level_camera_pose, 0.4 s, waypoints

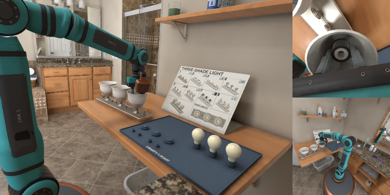R -36 262 919, 0 100 0, 94 0 34, 41. Base. Camera 1156, 1 26 97, 100 -5 0
R491565480500600500594500534041 B500500500

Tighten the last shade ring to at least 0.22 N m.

R491565480500600500595500532053
